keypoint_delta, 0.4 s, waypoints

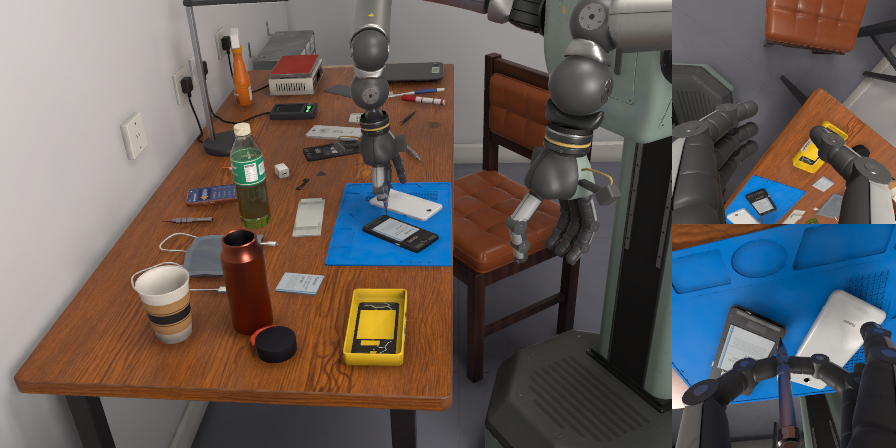R 48 711 1356, 9 100 -2, 23 0 97, 5, tips 0 -13 129, 23 81 144, 0 10 131, -23 81 144. L 245 554 862, -16 98 -8, -90 -18 -40, 52, tips 0 36 145, 23 -34 146, 0 -34 146, -23 -34 146. Base. Camera 770, -4 49 87, 100 8 0

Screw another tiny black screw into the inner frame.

R510502506475501501500500469t500522483i500501500m500467468r500501500 L500500500504501502495499498t500500500i500500500m500500500r500500500 B500500500
